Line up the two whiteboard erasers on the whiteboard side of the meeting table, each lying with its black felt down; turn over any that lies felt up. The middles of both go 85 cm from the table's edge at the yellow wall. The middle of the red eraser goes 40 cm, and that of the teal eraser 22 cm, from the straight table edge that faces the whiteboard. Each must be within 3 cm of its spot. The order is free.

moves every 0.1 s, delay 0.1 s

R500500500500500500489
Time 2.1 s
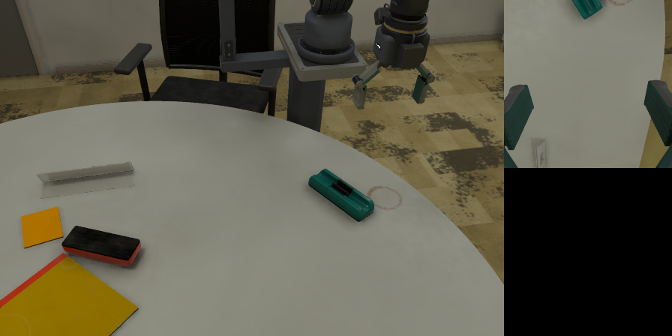C542 R561614423500600500599500517096e548516484

R499509503501497500500
R496523507502493501500
R494539512503489502500
R492551515504485503500
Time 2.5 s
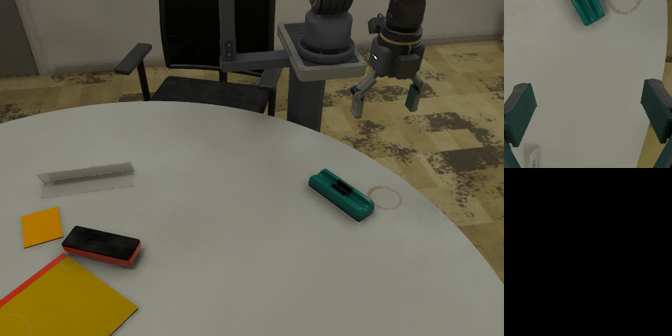C542 R560621425499600502597501524088e549517481

R491557517504483503500
R491559518505483503500
R491559518505484502500
R491559517505484502500
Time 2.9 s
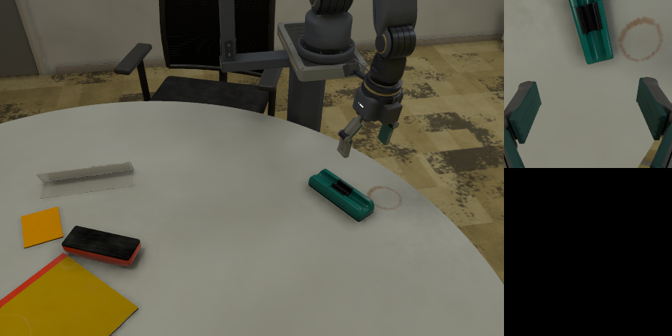C542 R556648433493599509588502548085e552523465

R492553515504486502500
R495542511503490501500
R497527507502494500500
hold
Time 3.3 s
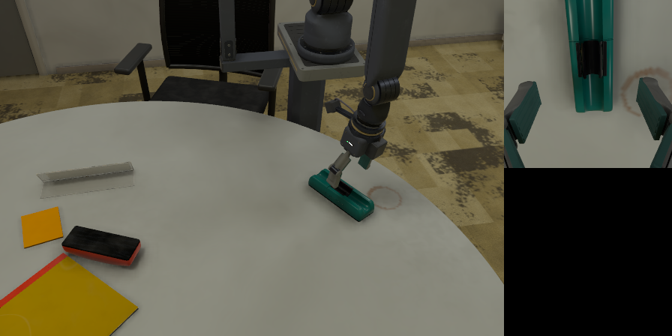C542 R553670439489598513577500564085e558541444

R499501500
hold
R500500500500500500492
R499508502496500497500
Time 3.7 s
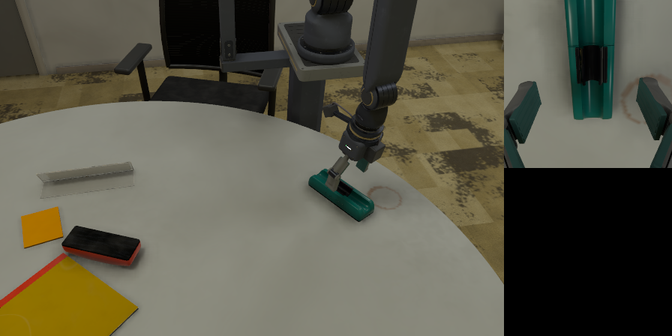C542 R553671439489599513576500564085e558541444

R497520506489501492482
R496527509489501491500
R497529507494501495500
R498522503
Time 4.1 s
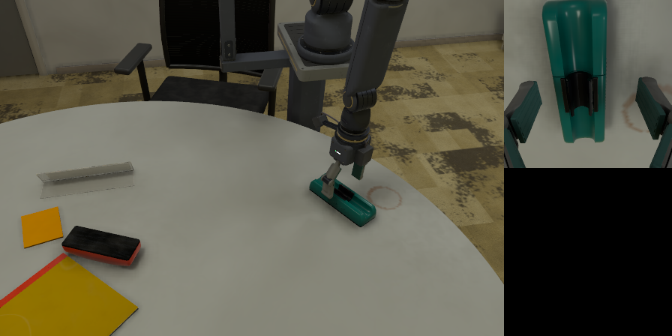C542 R551681441499600500577501563082e557550436

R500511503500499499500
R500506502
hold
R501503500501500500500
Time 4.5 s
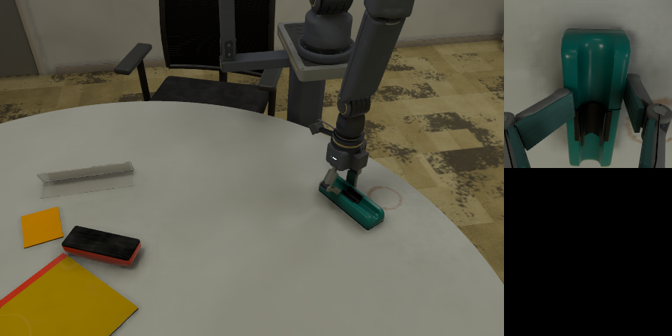C542 R551684442500600499577500564062e557553434

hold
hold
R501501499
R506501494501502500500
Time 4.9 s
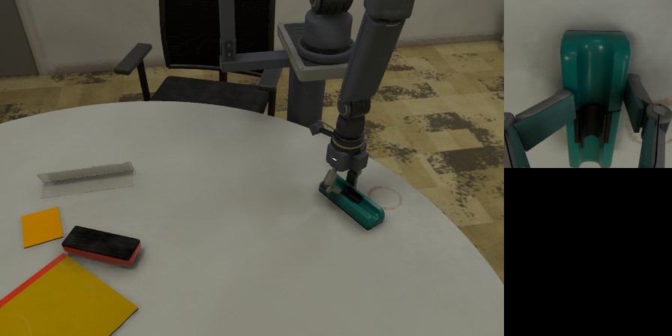C542 R551684442500600500577500564061e557553434

R511501488500504500500
R512501487500504500500
R511500488500503500500
R507500493501502500500
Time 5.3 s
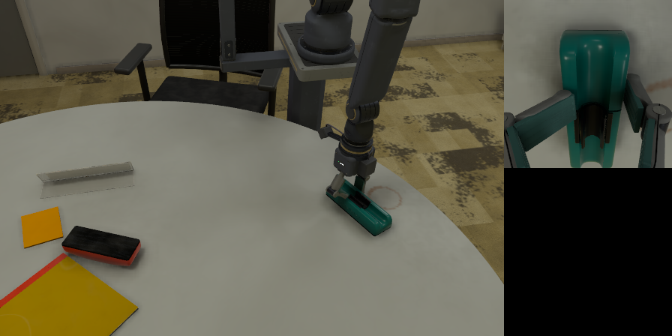C542 R556684437500600500581500559061e559552435

hold
hold
R500501499500500500471
hold
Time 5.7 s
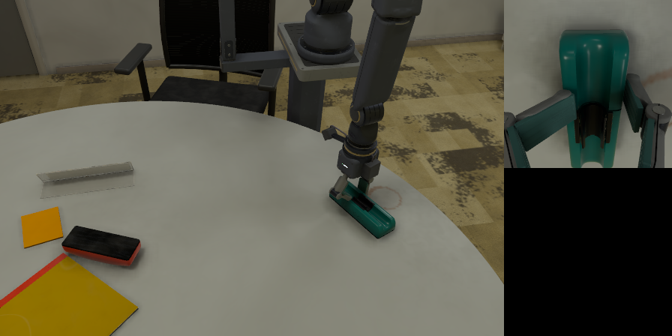C542 R556684437500600500581500559061e559552435

hold
hold
hold
hold
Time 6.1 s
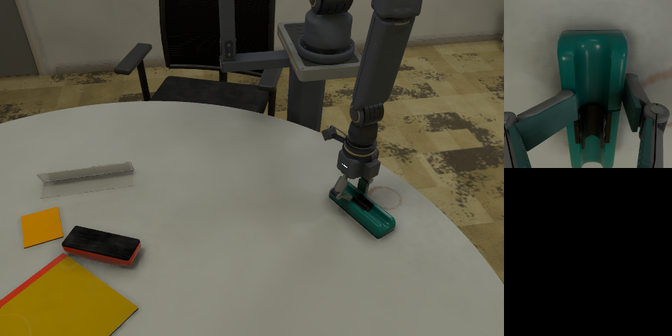C542 R556684437500600500581500559056e559552435

hold
R500500500
hold
hold
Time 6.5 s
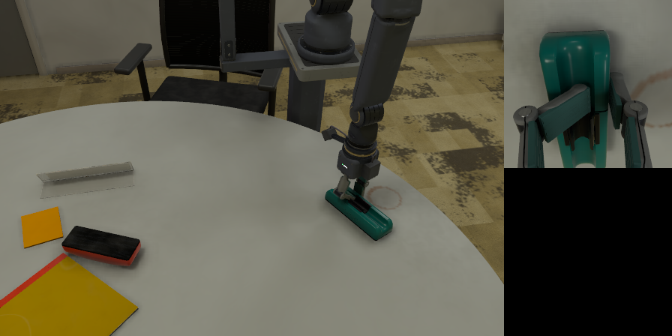C542 R556684437500600500581500559035e559552435

hold
hold
hold
hold
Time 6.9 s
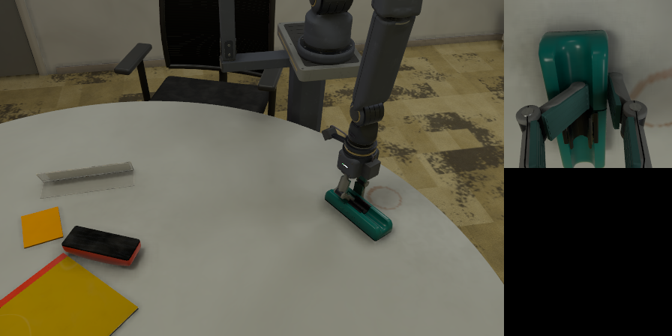C542 R556684437500600500581500559034e559552435

hold
R500488499500500500540
R499476497500500500540
R499474493500500500540
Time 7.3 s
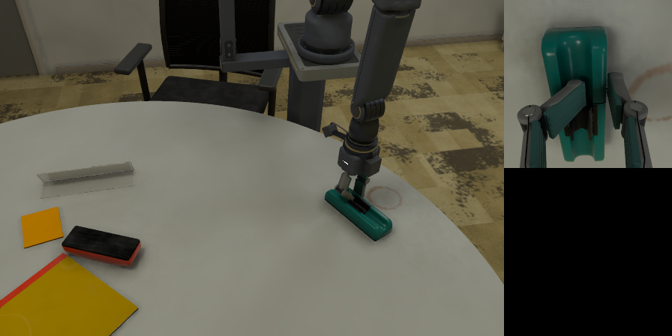C542 R556680436500600500581500559036e558550436

R499478489500500500540
R499487492500500500540
R499497497500500500540
R500500500500500500536
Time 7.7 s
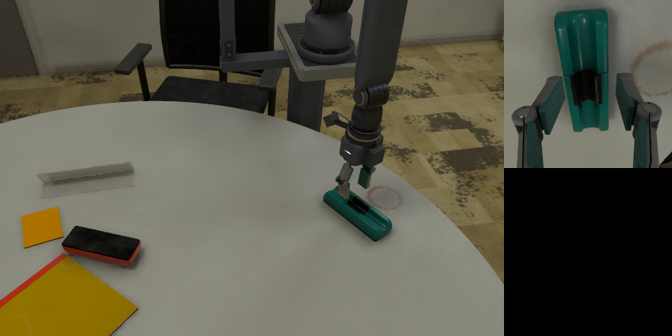C542 R556672433500600500581500559055e554541442

hold
hold
hold
hold
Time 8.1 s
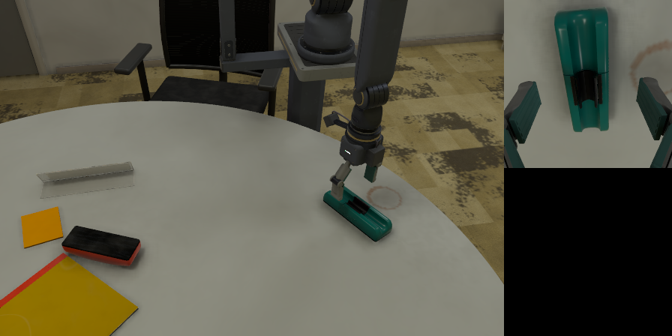C542 R556672433500600500581500559088e554541442

hold
R503512493501499500495
R506523487501497500483
R506526489
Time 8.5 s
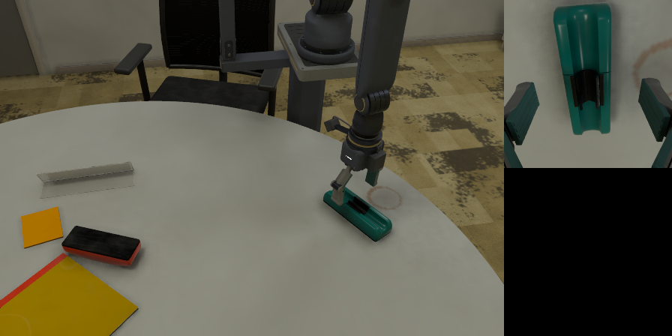C542 R557678430500600501580500560087e555547438

R504523493499499500500
R502514497
hold
R500500500
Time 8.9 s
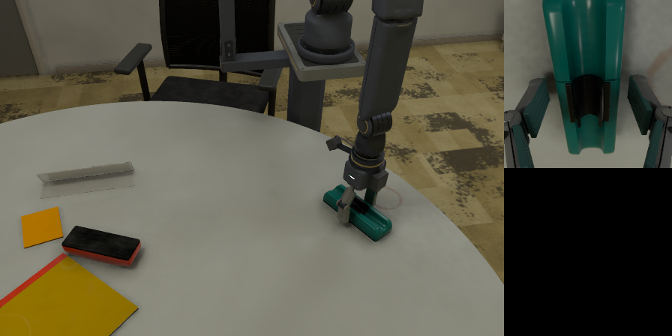C542 R558684428500600500579500561071e558553435

hold
R500500500500500500469
hold
hold
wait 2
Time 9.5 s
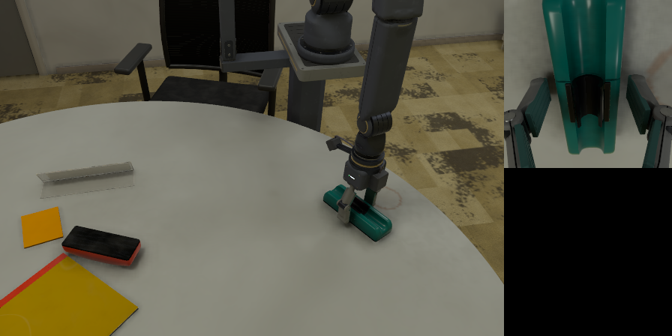C542 R558684428500600500579500561062e558553435

hold
hold
hold
hold
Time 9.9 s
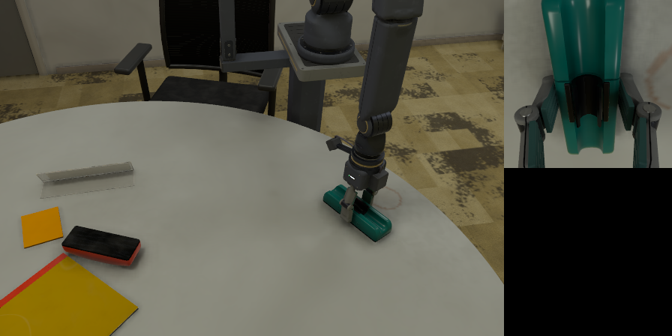C542 R558684428500600500579500561050e558553435

hold
hold
hold
R500487497
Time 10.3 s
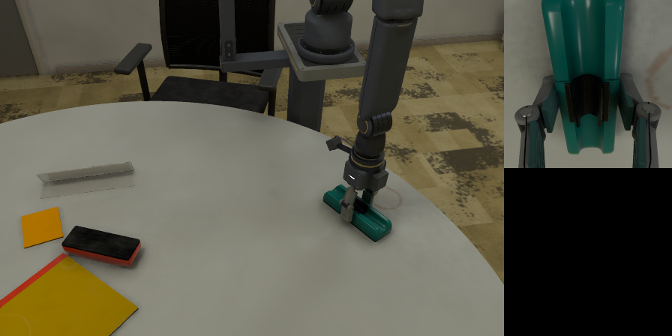C542 R558684428500600500579500561050e558553435

R501474492500501500500
R504472479500505500500
R507477465500508500500
R508484453501510500500
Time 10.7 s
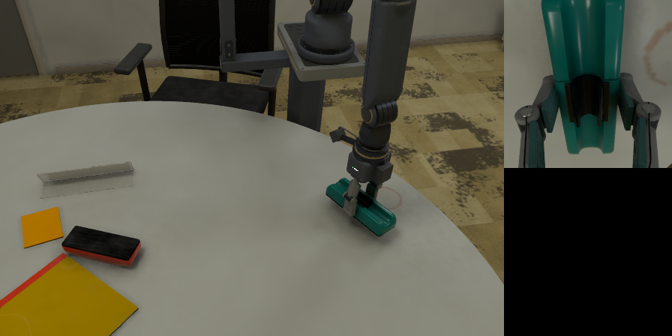C542 R559675424500600500581500558050e555545439

R509491445500512499500
R510497443499512499500
R510500443499512500500
R509502443499512500500
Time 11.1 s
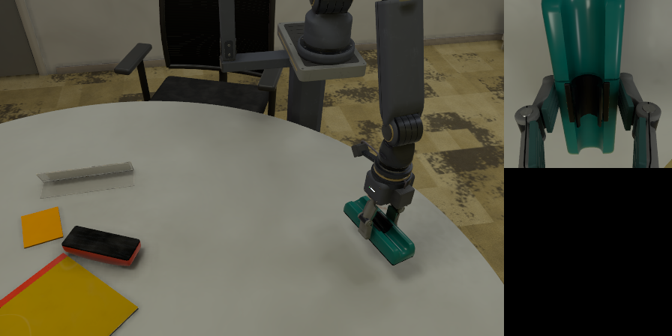C542 R564671397500600501591499541050e553552434

R509504443499512500500
R510506445499512500500
R510509449499511500500
R507511459499508500500
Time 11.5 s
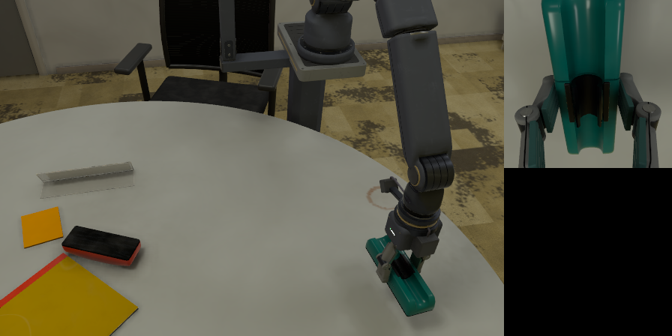C542 R568672376500600501597499526050e556564428

R504511473499506500500
R502508486
hold
hold
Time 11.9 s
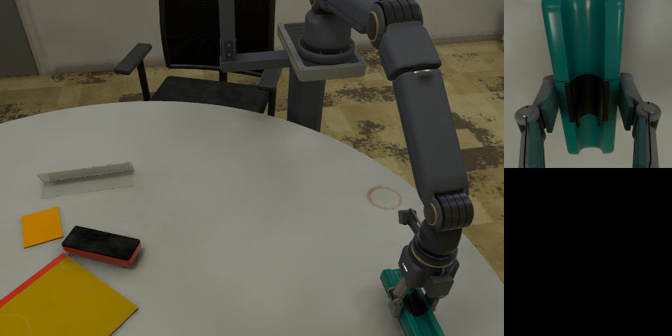C542 R570676363500600501599500516050e558580424

hold
R500508500
R500517500499500500500
R500519500
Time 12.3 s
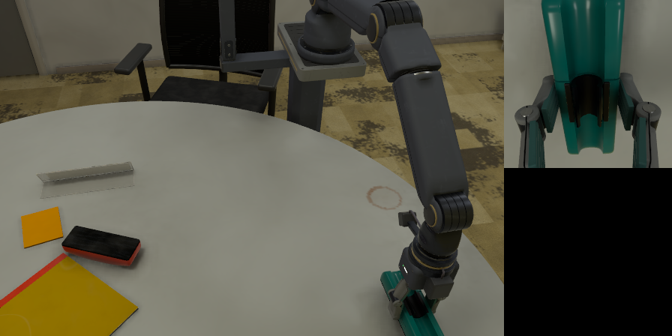C542 R570678363500600501599500517050e558580424

R500515500
R500508500
R500502500
hold
